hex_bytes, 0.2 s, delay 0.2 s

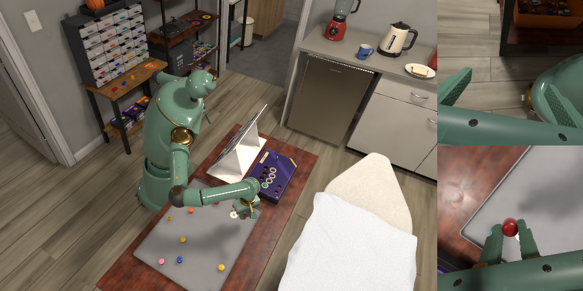R 150 1128 678, 0 100 0, -90 0 -43, 23. L -69 1372 1570, 45 77 -45, -71 0 -70, 110. Base. Camera 1930, 2 71 71, 100 -3 0

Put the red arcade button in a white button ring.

6DB6117827FC8017F4FFF800800800800800800000800800800
